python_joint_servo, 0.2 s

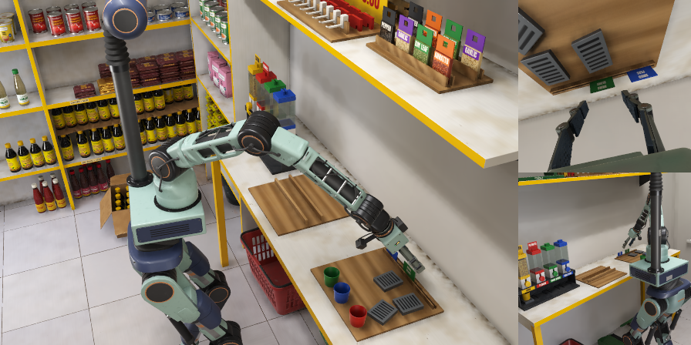R joints 47 56 17 77 28 25 -70, 671 -341 94, 58 6 -81, -11 99 0, 76. Torso joints 370. Base. Camera -9 -1430 1226, 17 81 -56, 97 -23 -3
arm.servo_j([0.820, 0.969, 0.289, 1.345, 0.486, 0.445, -1.219])
arm.gripper.move(0.076)
torso.move(0.370)
base.move(0.000, 0.000, 0.000)

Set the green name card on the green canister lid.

arm.servo_j([0.844, 1.001, 0.318, 1.349, 0.490, 0.421, -1.257])
